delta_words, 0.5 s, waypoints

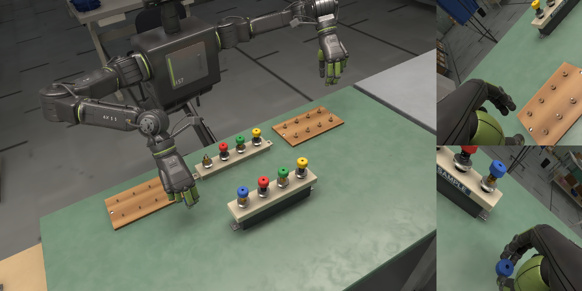R -150 682 554, -1 100 1, 48 1 -88, 20, tips 14 28 124, 24 63 126, 6 62 125, -10 40 61, -21 39 55. L 302 593 951, 0 100 0, -21 0 98, 37, tips 16 -21 124, 23 -73 126, 6 -73 125, -10 -40 66, -21 -39 59. Base. Camera 743, -7 67 74, 100 10 0

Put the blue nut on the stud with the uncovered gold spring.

R right 24 up 42 away 81 ccw 19 close 15t502514497i498491498m500494498r500501497l500501496 L right 0 tipaway 0 open 1t500500500i500499500m499500500r500500500l500500500 B500500500
